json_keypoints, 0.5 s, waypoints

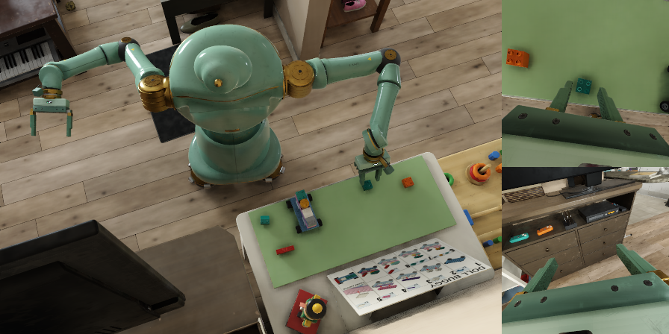R 182 -640 155, 93 -12 -36, -9 -99 10, 110. L 450 473 73, 37 6 -93, 15 -99 0, 48. Base. Camera 937 6 1635, -35 3 -94, 11 99 -1
{"right": {"points": [70.4, -626.0, 197.9, 187.5, -576.1, 148.7, 175.7, -704.9, 161.7]}, "left": {"points": [406.1, 466.1, 184.7, 455.5, 439.6, 73.4, 445.1, 506.5, 73.4]}, "base": [0.0, 0.0, 0.000]}

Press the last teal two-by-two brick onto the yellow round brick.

{"right": {"points": [71.1, -626.2, 197.9, 188.1, -576.3, 148.6, 176.3, -705.1, 161.6]}, "left": {"points": [406.6, 465.5, 181.7, 455.9, 439.3, 70.2, 445.3, 506.2, 70.3]}, "base": [0.1, 0.0, 0.000]}
